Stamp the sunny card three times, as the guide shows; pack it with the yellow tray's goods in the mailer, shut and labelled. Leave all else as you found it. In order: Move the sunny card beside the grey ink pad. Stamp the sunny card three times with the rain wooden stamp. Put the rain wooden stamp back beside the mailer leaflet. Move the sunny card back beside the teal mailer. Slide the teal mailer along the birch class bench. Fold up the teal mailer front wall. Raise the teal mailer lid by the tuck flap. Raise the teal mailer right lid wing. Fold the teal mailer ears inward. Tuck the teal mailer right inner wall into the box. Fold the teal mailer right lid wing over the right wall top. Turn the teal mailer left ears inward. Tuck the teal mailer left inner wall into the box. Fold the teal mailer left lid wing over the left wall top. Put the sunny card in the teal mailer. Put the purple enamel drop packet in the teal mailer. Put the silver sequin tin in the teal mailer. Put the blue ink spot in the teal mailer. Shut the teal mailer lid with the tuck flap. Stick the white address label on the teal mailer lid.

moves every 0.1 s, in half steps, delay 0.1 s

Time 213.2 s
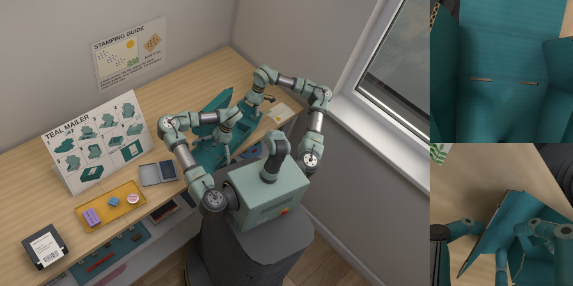C553 R585866571486597482440477423041t500471633i524514632m476514632e659815559 L545875519481598490402481501142t500608627i595445629m404445628e490818501

R456444446484500513500
R452450440482500513500
R448458434482500513500
R445472430484500511500t500502500
R450484436488500508500
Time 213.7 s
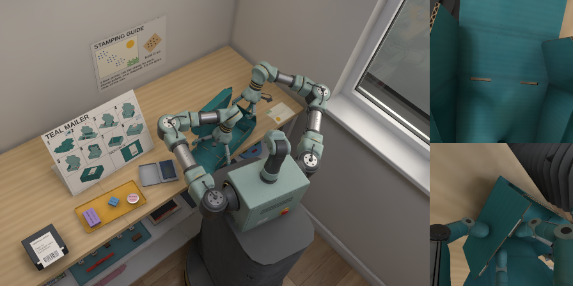C553 R575854559477593471443463426040t500472632i525514632m476514632e655814560 L545875519480598490402480501142t500610627i596445628m404445629e490818501

R481494477496500502500
R517502523504500496500t500500501
R546510560512500492500
R555522570518500487500 Lt500499501m518509514
R555536570519500485500t500499501
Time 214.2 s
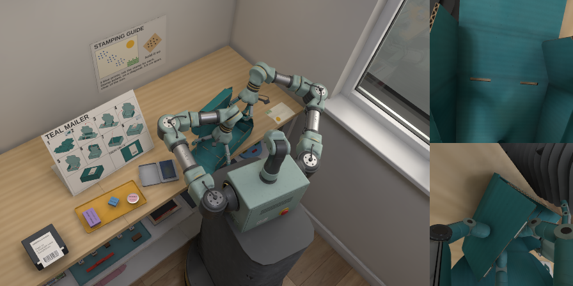C553 R573853556476592469444461427039t500473632i525514632m476514632e654814560 L545875519480598490402480501142t500610627i596444628m404445628e490818501

R550544566521500483500
R536534547516500487500 Li499501501
R519516523 Lt500498501
Rt500500499
hold
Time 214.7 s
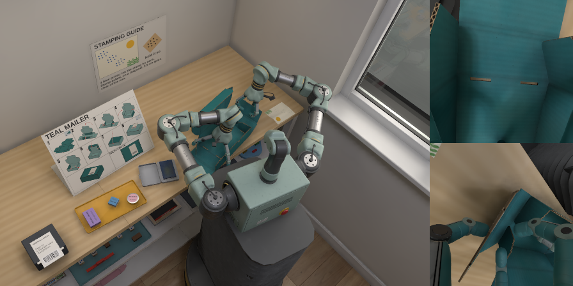C553 R583860569485597481441476423040t500472633i525514632m476514632e658813559 L545875519480598490402480501142t500609627i595445629m404445628e490818501

hold
R504466514488500508500t500496500i503502500m496502500
R515436531477500517500t500493505i511507510m489507510
R530428551469500525500t500486513i513508514m487508514
R542450561467500527500t500487513 Li501500499
